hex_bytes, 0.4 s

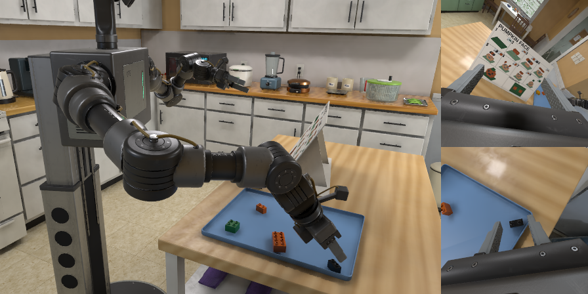R 273 470 673, 58 80 16, 27 0 -96, 49. L 107 218 1470, 90 28 -34, -21 -40 -89, 110. Camera 537, 1 32 95, 100 -2 0

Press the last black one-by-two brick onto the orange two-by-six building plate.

7F781080A7F77FB81A8ED800800800800800800000
